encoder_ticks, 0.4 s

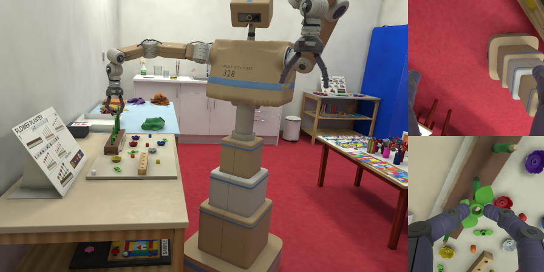R joints 103 70 -123 61 -73 14 -75, 326 -634 198, 0 0 -100, -92 40 0, 13, tips 0 -14 146, 0 15 147. L joints 145 26 -145 75 -84 51 -152, 416 379 475, 0 0 -100, 0 -100 0, 126, tips 0 75 146, 0 -74 147. Torso joints 587. Base. Camera 1490 641 562, -83 -49 -27, -53 85 5
3224,2848,643,2742,1216,2204,1194,13,0,-14,146,0,15,147,3699,2340,396,2898,1097,2633,313,126,0,75,146,0,-74,147,587,0,0,2048

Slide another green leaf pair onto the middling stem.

3159,2836,649,2725,1272,2219,1221,0,0,-9,144,0,6,144,3699,2340,396,2898,1097,2633,313,126,0,75,146,0,-74,147,587,0,0,2048
